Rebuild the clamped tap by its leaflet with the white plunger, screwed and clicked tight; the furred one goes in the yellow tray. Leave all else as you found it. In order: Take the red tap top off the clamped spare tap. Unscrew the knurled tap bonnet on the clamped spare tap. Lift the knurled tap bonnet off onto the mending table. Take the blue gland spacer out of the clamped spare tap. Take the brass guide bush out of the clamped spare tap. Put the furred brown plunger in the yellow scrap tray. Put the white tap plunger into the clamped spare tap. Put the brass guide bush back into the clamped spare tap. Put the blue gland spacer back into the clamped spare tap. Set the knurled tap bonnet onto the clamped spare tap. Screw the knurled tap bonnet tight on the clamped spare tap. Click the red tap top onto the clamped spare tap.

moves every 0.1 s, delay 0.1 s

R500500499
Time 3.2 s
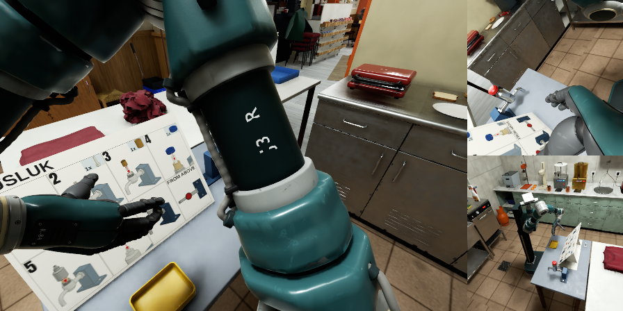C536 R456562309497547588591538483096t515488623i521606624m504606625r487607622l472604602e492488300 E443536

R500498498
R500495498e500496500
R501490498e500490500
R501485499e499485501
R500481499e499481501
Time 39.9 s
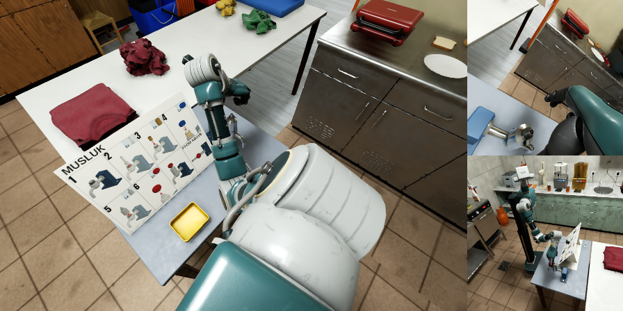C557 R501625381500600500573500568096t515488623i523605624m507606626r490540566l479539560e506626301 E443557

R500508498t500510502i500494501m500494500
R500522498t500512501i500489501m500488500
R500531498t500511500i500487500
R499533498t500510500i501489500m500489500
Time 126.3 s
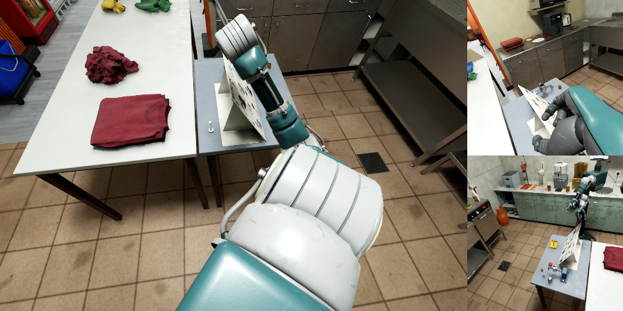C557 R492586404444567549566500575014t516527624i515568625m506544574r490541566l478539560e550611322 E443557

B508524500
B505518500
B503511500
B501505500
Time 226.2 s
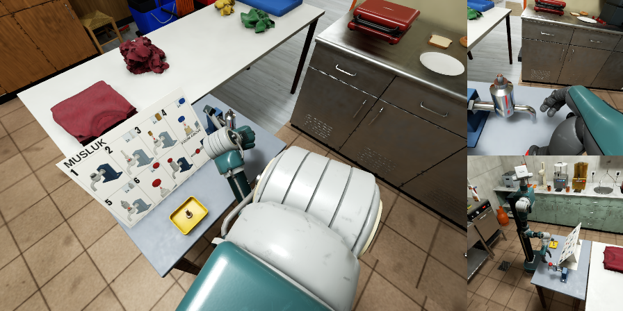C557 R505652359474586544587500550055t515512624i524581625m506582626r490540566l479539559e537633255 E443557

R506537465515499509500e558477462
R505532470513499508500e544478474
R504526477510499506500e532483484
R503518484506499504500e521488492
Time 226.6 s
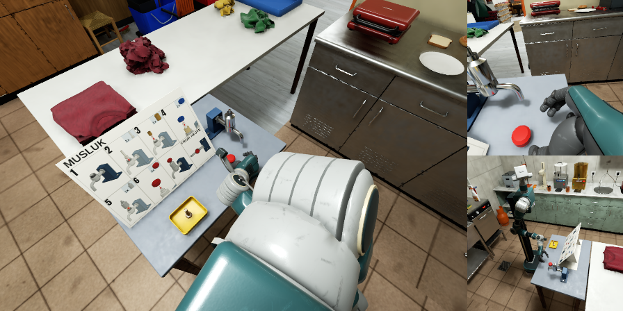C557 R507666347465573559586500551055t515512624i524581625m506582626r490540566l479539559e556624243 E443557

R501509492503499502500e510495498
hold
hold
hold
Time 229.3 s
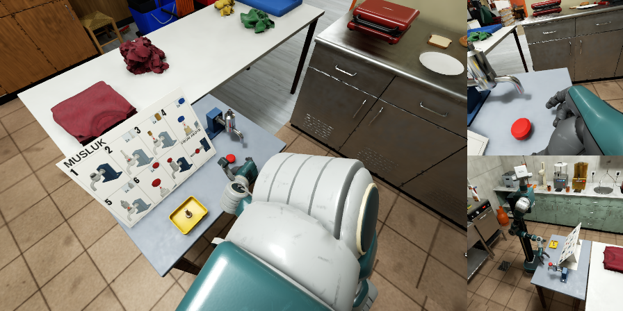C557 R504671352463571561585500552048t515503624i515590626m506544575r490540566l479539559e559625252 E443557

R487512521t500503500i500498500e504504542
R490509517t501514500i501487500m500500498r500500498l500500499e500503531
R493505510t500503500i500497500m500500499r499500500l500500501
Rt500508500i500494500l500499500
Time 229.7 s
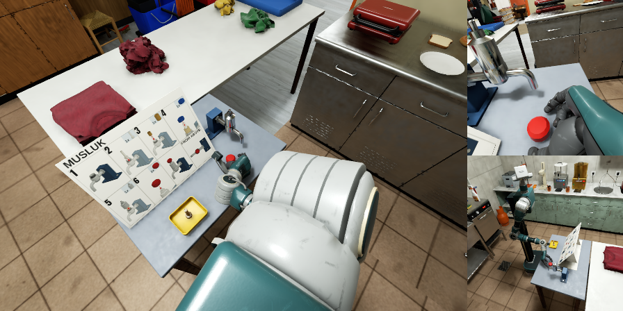C557 R500675359463571561585500552032t515514625i516580626m506544573r490540565l479539559e559627265 E443557

Rt500496500i500503500m500500501r500500501l500500501
Rt500497500i500502500
hold
hold
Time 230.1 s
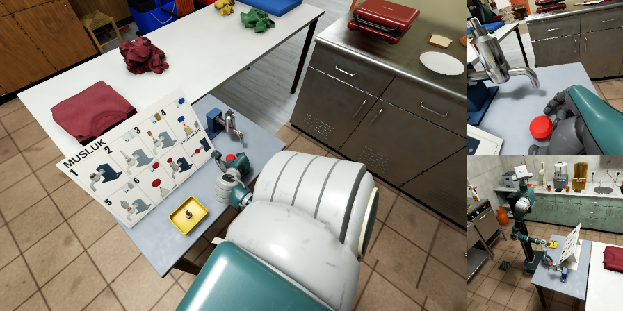C557 R500675359463571560585500552037t515511625i515583626m506544574r490540566l479539560e558627265 E443557

Rt500504500i500496500
Rt500505500
Rt500505500i500496500
Rt500504500i500495500
Rt500504500i500495500
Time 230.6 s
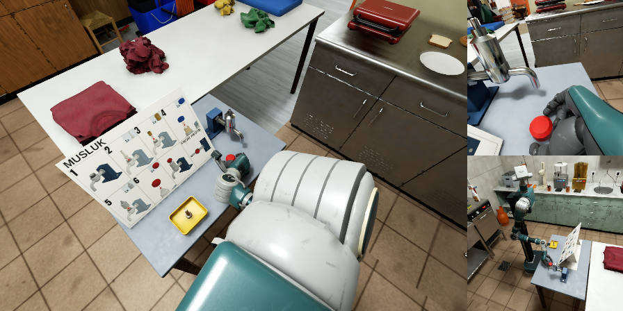C557 R500675359463571560585500552029t515516625i515578626m506544574r490540566l479539560e558627265 E443557

Rt500504500i500494500
Rt500504500i500494500
Rt500504500i500494500
Rt500504500i500497500
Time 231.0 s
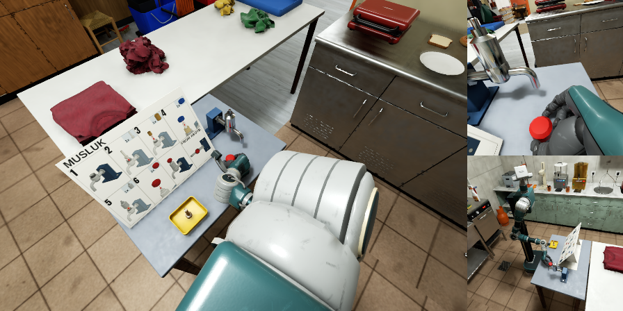C557 R500675359463571560585500552023t515520625i515572626m506544574r490540566l479539560e558627265 E443557

Rt500505499i500494499l500500499
Rt500511498i501488497m500500497r500500498l500500497
Rt501517496i502482495r500500497l501500497
R500497499t501517496i502482495m500500497r500500497
R500490499t502519495i502482495m500500497r500500497l501501498
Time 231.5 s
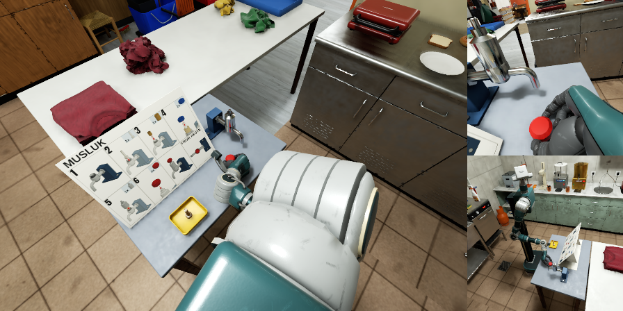C557 R500675359463571560585500552020t515521624i515570625m506544572r490540564l479539557e558627265 E443557

R500481499t502518496m500500497r500500497l501500498
R500473499500499500500m500500497r500500497l500500498
R499466500m500500497r500500497l500500498e509495505
R498459502500497500500e512494510
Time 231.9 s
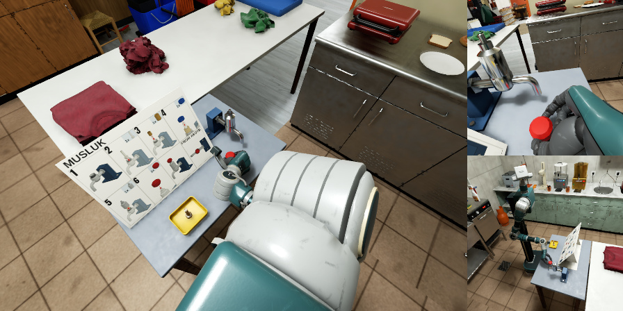C557 R500667359463571560585500553020t515521624i515570625m506544568r490540560l479540555e561626265 E443557

R497454505500494500500t501518496m500500497r500501497l500501498e513493514
R496451508500492500500e514493518
R496450510501491500500m500500497l500501498e514491523
R496451513501490500500m500501498r499501499e515489528
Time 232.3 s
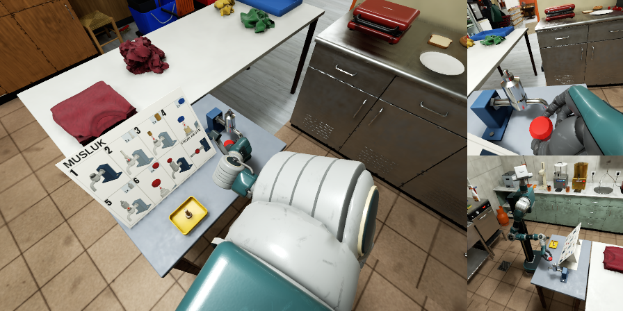C557 R499650361458571557581500559020t515521624i515570625m506544565r490541558l479541553e565624270 E443557

R498452518500489500500e516485532
R500455524500487500500e518481536
R501461530500486500500r500501499l500501499e518478537
R502472536500488500500e515478534
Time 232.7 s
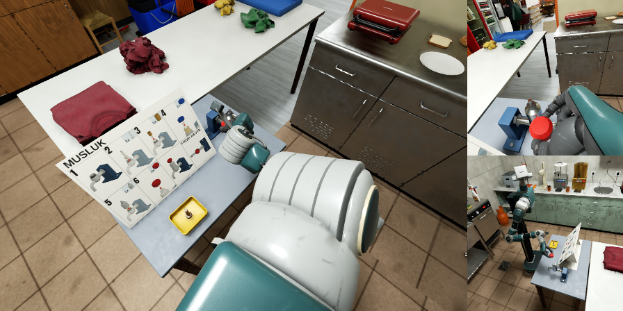C557 R498627370448571548568500573021t515521624i515570625m506545563r490541557l478541551e573615287 E443557

R503484538500490500500e511480528
R504500532501494500500e506488517
R504512522501497500500
R502517509
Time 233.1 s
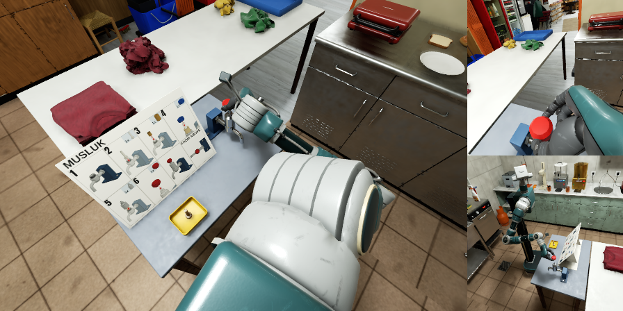C557 R498622383443571542559500581021t515521624i515570625m506545563r490542556l478542551e576610294 E443557

R500515501
R500509498
R500503499
hold
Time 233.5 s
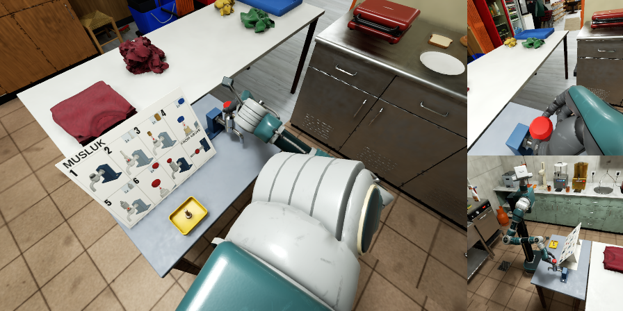C557 R499628386442570541558500581021t515521624i515570625m506545563r490542556l478542551e575611293 E443557

hold
hold
R500500499
R501501500
R501503500
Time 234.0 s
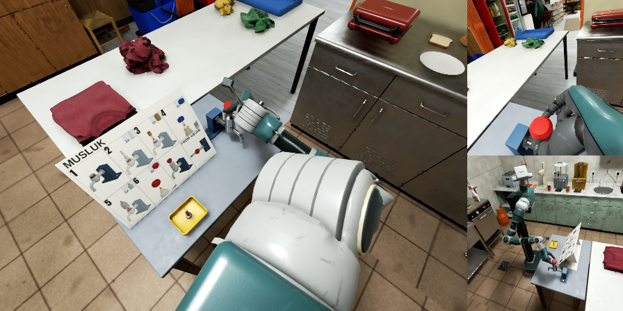C557 R499629386442570541558500581021t515521624i515570625m506545563r490542556l478542551e575611293 E443557

R500504499
R499505499
R499504499
R499504499
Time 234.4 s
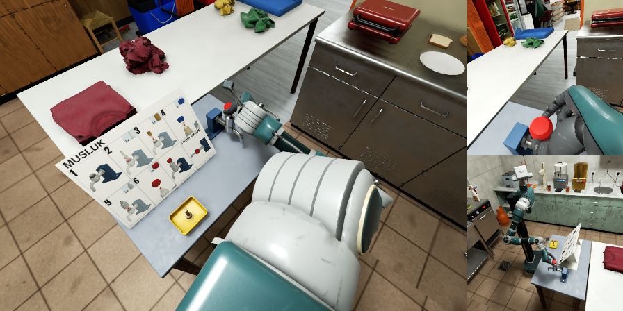C557 R499631387442570541558500581021t515521624i515570625m506545563r490542556l478542551e575612293 E443557

R499504498
R500504498
R500504499
R499505499e501498502
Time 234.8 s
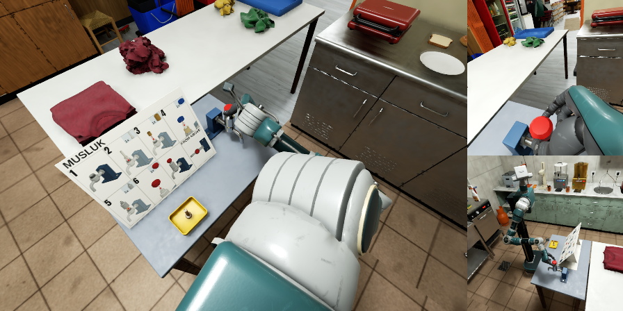C557 R499633386442570541558500581021t515522624i515570625m506545563r490542556l478542551e574612291 E443557

R499504499
R500504498
R500499499
hold
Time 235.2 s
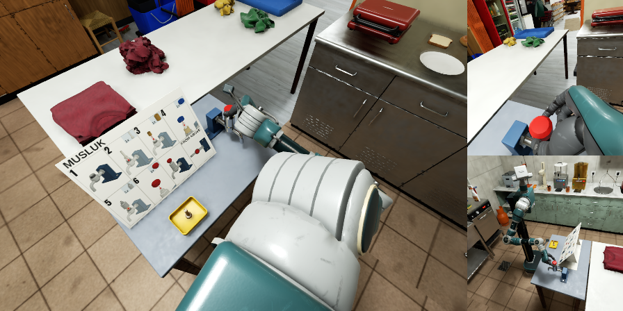C557 R499634387442570542558500581020t516522624i515570625m506545563r490542556l478542551e575612292 E443557

R499499499
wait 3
Rt501527492i504473491r500501500l500500501
Rt502534488i506466487
R499501498t502535487i506465486
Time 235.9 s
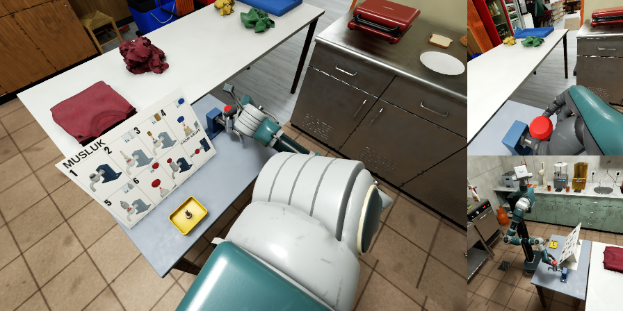C557 R499633386442570541558500581020t515522624i514570625m506545563r490543556l478542551e575612292 E443557

R500502498t503535487l501500500
R500504498
R500505499
R500507499
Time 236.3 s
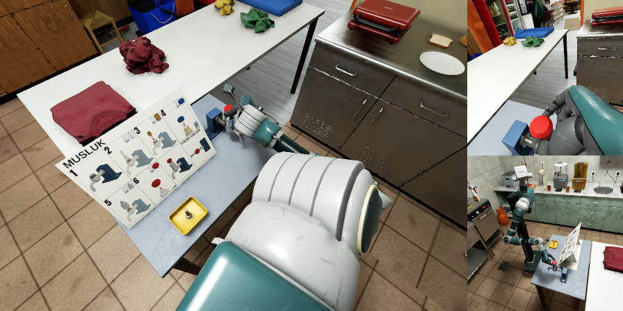C557 R499634386442570542558500581019t515523624i515570625m506545563r490543556l478542551e575612292 E443557

R499508499
R499508499
R499509499
R499510499
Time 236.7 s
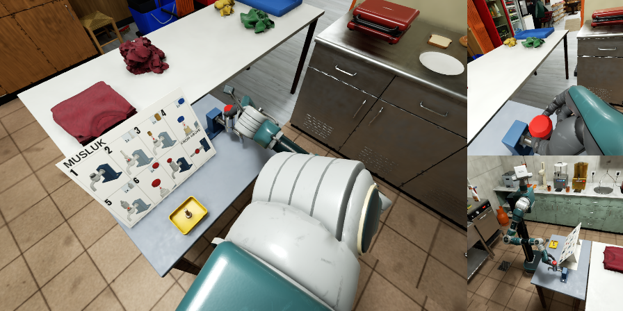C557 R499634387442570542558499581019t517523624i516570625m506545563r490543556l478542551e574613292 E443557

R499511499
R499511499t500533488
R499511499
R499512499
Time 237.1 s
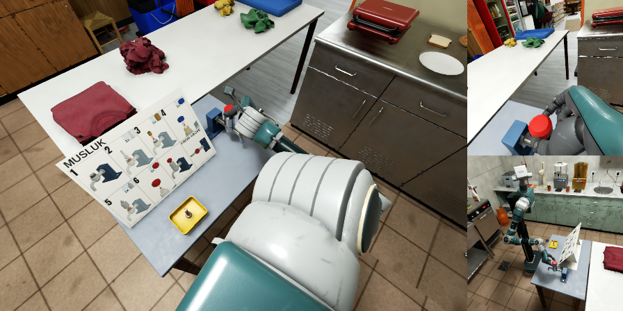C557 R499634387442569542558499581019t518523624i516570625m506545563r490543556l478542551e574613291 E443557

R499513499t501534487
R499500500499500500500
hold
hold
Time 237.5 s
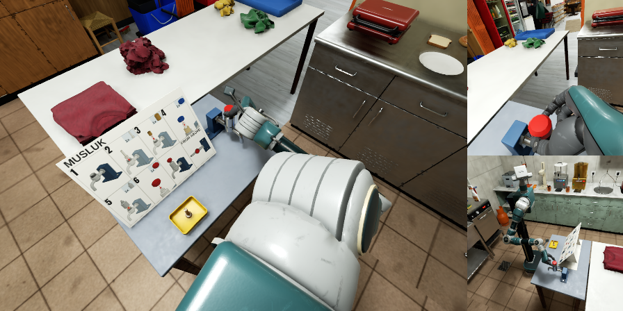C557 R499634387442569542558499582019t517523624i516570625m506545563r490543556l478542551e574613291 E443557

hold
R498502499499500499500
hold
R499502498
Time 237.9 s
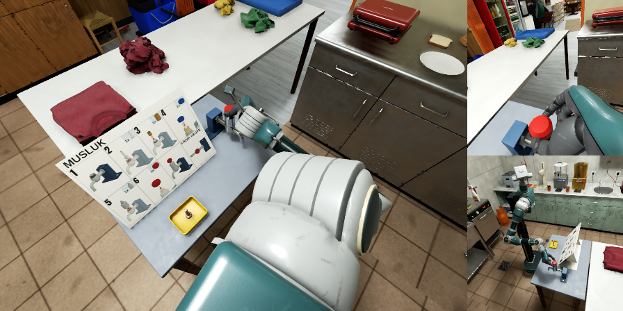C557 R499634387442570542558499581019t516523624i515570625m506545563r490543556l478542551e574613291 E443557

R499501498498501500500
hold
R499500499499500500500
hold
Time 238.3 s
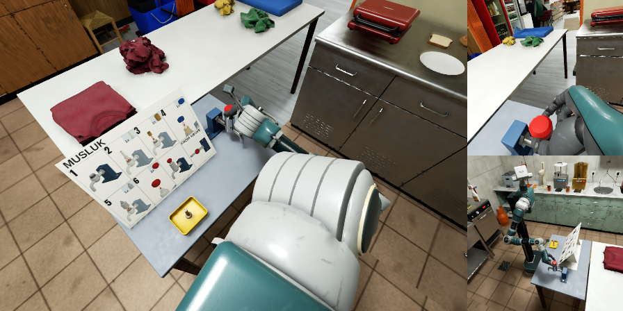C557 R499634387443570542559500581019t516523624i516570625m506545563r490543556l478542551e574613291 E443557

Rt504535487
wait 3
R499499498
hold
R499498499
R499497498
hold
R500499498500500500500
hold
hold
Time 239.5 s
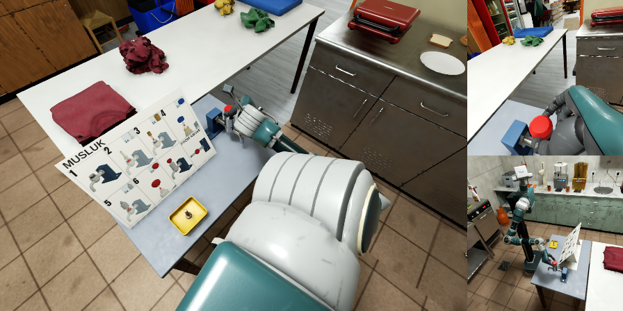C557 R499634386443571541559500581019t516523624i515570625m506545563r490543556l478542551e574613291 E443557

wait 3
Rt505533489i505466487
Rt502517496i502483496
Rt499500500i500500501
Rt500499500i500501500
Rt500499500i500501500
R499500499t500498499i500501499
Rt500497500i500502500
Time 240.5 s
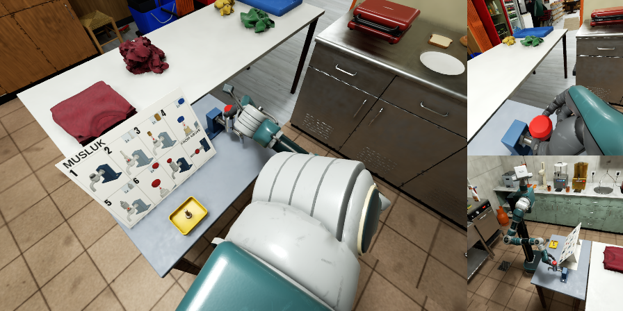C557 R499634386443571541559500581023t516521624i515573626m506545563r490543556l478542551e574613291 E443557

Rt500492500i500508499m500499505r500498504l500500502
Rt500492500i500510499m500500506r500499504l501498505
Ri500506499m500500506r500497504l500499503
Ri500501500m500500506r500499505l501498505
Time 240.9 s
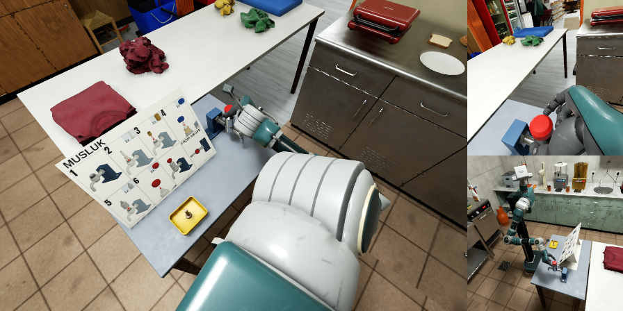C557 R499634386443571541559500581034t516514624i515582625m506544568r490541560l479541554e574613291 E443557

Rm500499505r500499505
Rl500498503
R505496495m500500502r500500502l500500502
R513491489l500500501
